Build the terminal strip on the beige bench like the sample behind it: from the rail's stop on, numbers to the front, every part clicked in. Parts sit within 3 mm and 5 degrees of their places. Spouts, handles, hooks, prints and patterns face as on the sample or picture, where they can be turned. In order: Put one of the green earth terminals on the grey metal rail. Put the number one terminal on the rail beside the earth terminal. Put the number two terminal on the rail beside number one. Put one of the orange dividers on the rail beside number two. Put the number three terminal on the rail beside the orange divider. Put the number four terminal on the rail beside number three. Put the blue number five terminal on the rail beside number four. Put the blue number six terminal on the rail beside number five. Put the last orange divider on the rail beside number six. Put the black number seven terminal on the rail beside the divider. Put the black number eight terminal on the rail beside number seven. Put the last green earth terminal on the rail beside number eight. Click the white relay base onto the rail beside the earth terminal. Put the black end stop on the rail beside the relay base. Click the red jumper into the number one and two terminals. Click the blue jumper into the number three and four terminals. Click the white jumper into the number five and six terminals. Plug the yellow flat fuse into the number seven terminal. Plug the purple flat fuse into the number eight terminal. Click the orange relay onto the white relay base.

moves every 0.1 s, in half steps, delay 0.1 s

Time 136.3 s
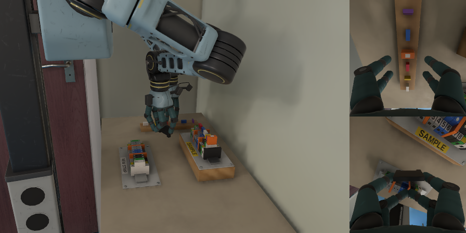C522 R491603469500600501569500428050t518469630i519535631m481506624r481495624e525532404 L499619538499600500520500402066t518541631i519459631m481459631r481542631e450512564

R459480394497400501500
R459500390497398501500
R458518389497400501500
R461548395497410501500 L499498497
R467574410499424502500
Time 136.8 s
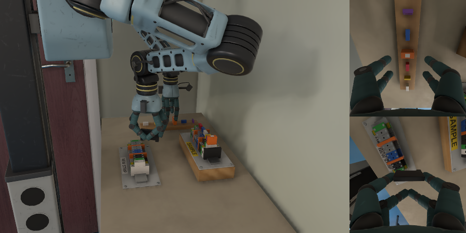C522 R483601447501600500600499493050t518469630i519535631m481506624r481495624e530524393 L499619537499600500520500402066t518541631i519459631m481459631r481542631e450512564

R478592440499450502500
R488594468
R495580488
R498560495
R499536497
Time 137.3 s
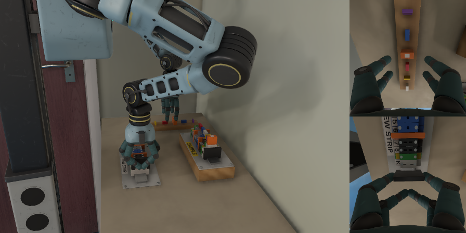C522 R479620437500600500598500521050t518469630i519535631m481506624r481495624e528529390 L499619537499600500520500402066t518541631i519459631m481459631r481542631e450512564

hold
hold
hold
R497504505503500499500 L498514499501498498500t500495500i500505500m500505500r500494501
R494508511 L498528499t500489500i500511500m500512500r500487501
R494512511503500499500 L498538499501496498500t500489500i500511500
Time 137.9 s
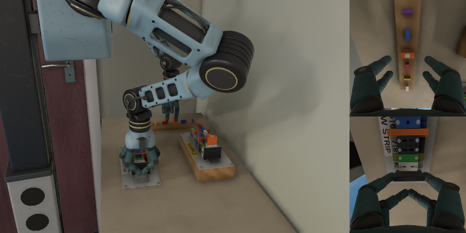C522 R479623437500600500598500521050t518469630i519535631m481506624r481495624e527531390 L500620537500600500520500402064t518540631i519460631m481460631r481541631e450512564

R497514505 L499534497t500498499i500504499m500504499r500496499
R497516501 L499522497t500489497i500517496m500516496r500484496
R498518499 Lt500496499i500505499m500505499r500494499
R499522497 Lt500488498i500516496m500516496r500483496
R499524497 Lt500501501i500496501m500496501r500504501
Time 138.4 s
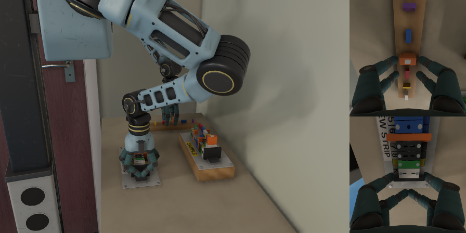C522 R479626439500600501598500521050t518469630i519535631m481506624r481495624e526534392 L500626537500600500522500402034t518526630i519476630m481476630r481524630e452516562

R499522497 L498500499
Lt500505501i500492502m500492502
Li500496501
hold
hold
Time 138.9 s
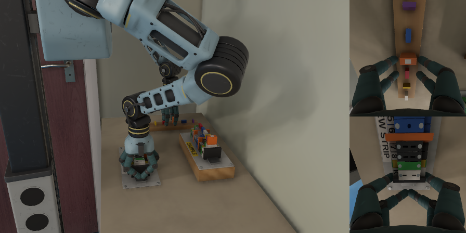C522 R479628439500600503598499521050t518470630i519536631m481506624r481495624e525534391 L499626537500600500522500402039t518528631i519472631m481472631r481527631e452516562

hold
hold
R500504496
R500494496
R499492497
R499494497498500499500
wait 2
